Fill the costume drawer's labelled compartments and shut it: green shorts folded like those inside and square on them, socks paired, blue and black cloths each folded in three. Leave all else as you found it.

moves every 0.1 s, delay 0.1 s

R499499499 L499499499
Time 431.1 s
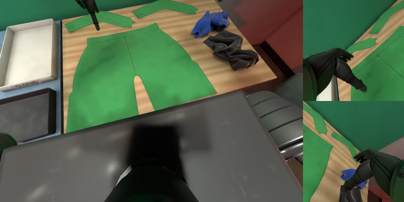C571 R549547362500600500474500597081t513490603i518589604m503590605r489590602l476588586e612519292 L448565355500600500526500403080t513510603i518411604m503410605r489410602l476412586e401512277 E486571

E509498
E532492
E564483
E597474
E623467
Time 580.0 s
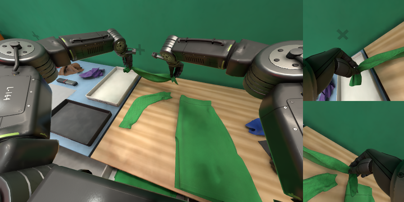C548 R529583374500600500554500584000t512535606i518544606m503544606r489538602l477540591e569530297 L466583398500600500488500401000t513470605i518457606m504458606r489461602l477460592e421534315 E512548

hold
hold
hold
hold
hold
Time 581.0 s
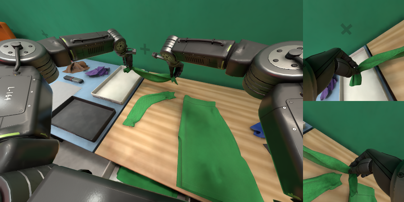C548 R529583375500600500554500584000t512535606i518544606m503544606r489538602l477540591e567530297 L466583398500600500488500401000t513470605i518457606m504458606r489461602l477460592e419534313 E512548

R500499501500495500500e499499500 L498499490500496500500
R500500504500490500500e502500499 L495500481500492500500
R500501506500486500500 L493501475500490500500
R500501506500485500500 L493500474500489500500
R500501506501485500500 L493501475500489500500
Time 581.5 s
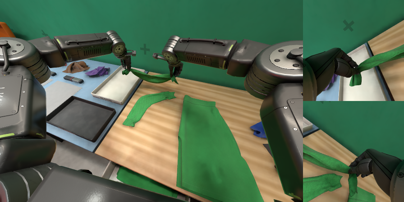C548 R529584376500600500543500590000t512535606i518544606m503544606r489538602l477540591e568530297 L464584392500600500497500400000t513470605i518457606m504458606r489461602l477460592e415533311 E512548

R500501506501486501500 L494501475500489500500
R499501506500486501500 L495501474500489500500
R498501506500486500500 L496501474499489500500
R497501507500486500500 L497501475499489500500
R496502507501485500500 L497501475499490500500e495495495
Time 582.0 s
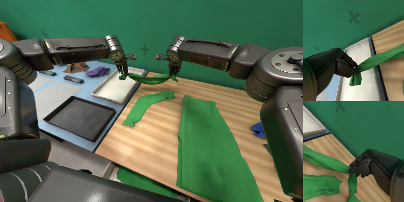C548 R528584380500600500524500597000t512535606i518544606m503544606r489538602l477540591e570533297 L462584382500600501513501401000t513470605i518457606m504458606r489461602l477460592e409531306 E512548

R496502507501485501500 L498501475500490500500
R496501506501486501500 L498501474500489501500
R495501505500486500500 L499501474500489501500
R493501506500486500500 L500501475499489500500e501492497
R492501506500485500500 L501501476499489500500e504486497
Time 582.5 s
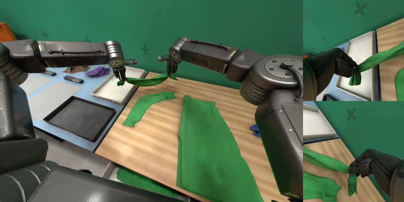C548 R525586384500600500499500600000t512535605i518544606m503544606r489538602l477540591e570537298 L460586370500600501531501405000t512470605i518457606m504458606r489461602l477460592e406530304 E512548

R492501506501486500500 L501501475499489500500e507482497
R492501505501486500500 L502500475500490500500e508482497
R492501505500486501500 L502501475500490500500e509482497
R491501505500485501500 L503501476500489500500e511481498
R489501505500485500500 L504501477499489500500e513480498
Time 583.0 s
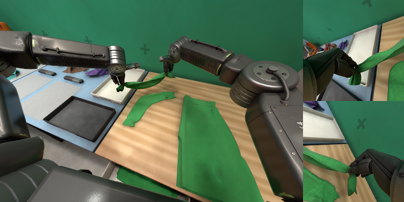C548 R521586387500600499476500597000t512536605i518544606m503544606r489538602l477540591e567541299 L461586359500600501547501412000t512470605i518457606m504458606r489461602l477460592e408522301 E512548

R488502504501485500500 L505500477499489501500e516480499
R488501503501486500500 L505501477499489501500e518480499
R488501503501486500500 L505501477500489500500e519479498
R488502503500487500500 L505502478500490500500e519480498
R491507502500491500500 L503507485500493500500e518485500
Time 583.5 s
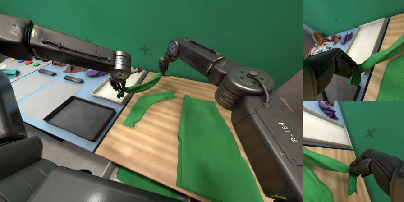C548 R516587389500600500456500590000t512536605i518544606m503544606r489538602l477540591e559545301 L463587350500600500560500420000t511470605i518457606m504458606r489461602l477460592e414513300 E512548

R495514501 L501513494e514495504
R498517501 L499517500e509503507
R500518500 L500517501
R503515495 L502516496
R506513490 L506513491
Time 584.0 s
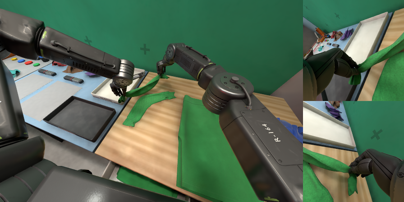C548 R513594391500600500449500586000t512536605i518544606m503544606r489538602l477540591e552550301 L463594347500600500565500424000t511470605i518458606m504458606r489461602l477460592e419510301 E512548

R509512486 L509512487
R510512485 L510511486
R510512485 L509511486
R509511485 L509512487
R509511485 L509511487
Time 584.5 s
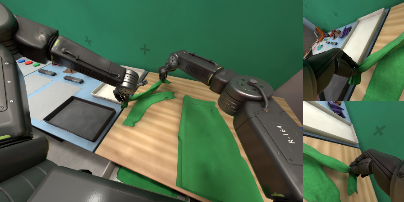C548 R517600386500600500450500586000t512536605i518544606m503544606r489538602l477540591e564552301 L467600342500600500565500424000t511470605i518458606m504458606r489461602l477460592e422512304 E512548

R510511486e520501495 L509512486
R510511486e518500495 L509511486
R509511486e517501495 L509511487
R507512485e516503495 L507512486
R505512485e514503496 L505512485e513504506
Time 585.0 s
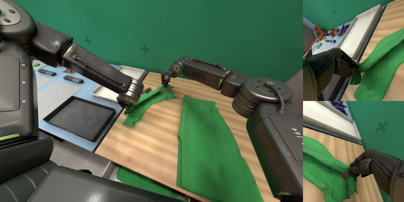C548 R521605380500600500450500586000t512536605i518544606m503544606r489538602l477540591e574552299 L471605336500600500565500424000t511470605i518458606m504458606r489461602l477460592e427514308 E512548

R504513484e513503496 L504513484e516499505
R504513484e513503495 L504513484e521496504
R504512483e512503495 L504512484e519498504
R504512484e512502496 L504512484
R504512484 L504512484
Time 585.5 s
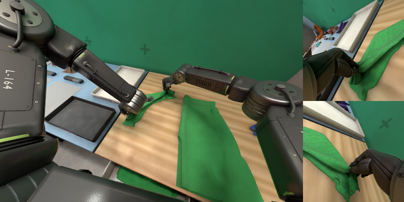C548 R523612373500600500450500586000t512536605i518544606m503544606r489538602l477540591e581552296 L472611330500600500565500424000t511470605i518458606m504458606r489461602l477460592e435514310 E512548

R504512484 L503513485
R504513484500499500500 L503513485
R503512485 L503512485
R502508489 L503508489
hold
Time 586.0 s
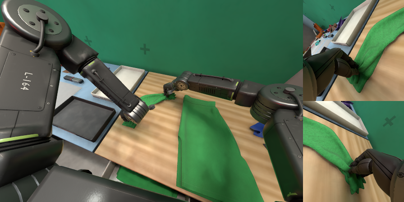C548 R524617367500600500449500586000t512536605i518544606m503544606r489538602l477540591e586553294 L474617323500600500565500424000t511470605i518458606m504458606r489461602l477460592e440518313 E512548

hold
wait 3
R499500499 L499500500
R499500500
hold
L500500500
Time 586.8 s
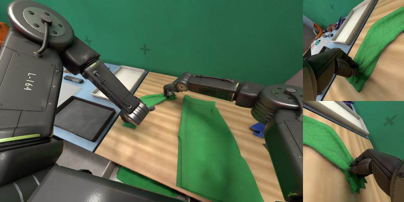C548 R524618366500600500449500586000t512536605i518544606m503544606r489538602l477540591e587554294 L474618323500600500565500424000t511470605i518458606m504458606r489461602l477460592e441519314 E512548

hold
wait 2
R500501499t506538478i497478489m502490494r500503500l499503501 L500501499t507462478i497520489m501510494r500498500l499498501
R500503499t503517492i499495497m501503498r499513502l497510502 L500503499t504482491i499503497m500496498r499490501l497487502
Rt501488499i499516500m499519499r499525501l498523502 Lt502509500i500482501m500480500r499477501l498478501
Rt500476500i500523500m498522500r500527500l500524500 Lt501521500i499478500m501479500r500473501l499476499
